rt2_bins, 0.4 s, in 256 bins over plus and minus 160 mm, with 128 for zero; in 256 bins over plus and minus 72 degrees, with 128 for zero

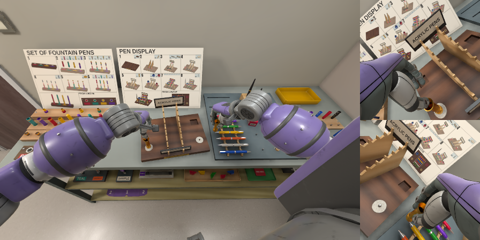R 405 -314 103, 0 -1 -100, 100 5 0, 9, tips 14 33 124, 24 56 125, 6 56 125, -10 43 56. L 465 -23 112, 0 0 -100, -94 34 0, 28, tips 15 -26 124, 24 -68 125, 6 -68 125, -10 -40 66. Base. Head -21 50. Camera 100 -28 590, 60 -23 -77, -36 -93 0

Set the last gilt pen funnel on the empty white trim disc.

0 124 175 120 128 128 192 255 128 128 128 128 128 128 128 128 128 128 128 128 128 128 128 128 128 128 182 128 128 128 128 128 128 128 128 128 128 128 128 128 128 128 128 128
